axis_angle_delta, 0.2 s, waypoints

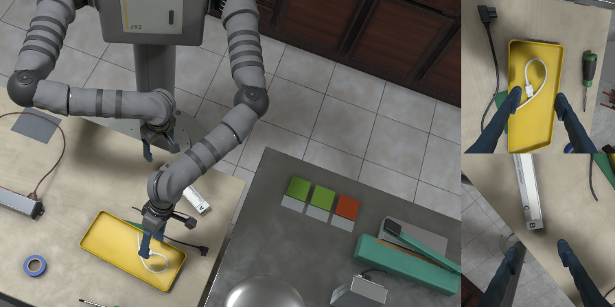R 431 24 113, 0 1 -100, 65 -76 -1, 69. L 728 9 87, 33 -16 -93, 78 -51 36, 60. Camera 1178 53 1616, -44 11 -89, 4 99 11

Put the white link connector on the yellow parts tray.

right position: 0.0 0.0 0.0; rotation: 0.75 -0.19 0.63 0.2
left position: -0.6 0.3 4.0; rotation: 0.04 0.98 0.20 0.2; gripper: 6.0
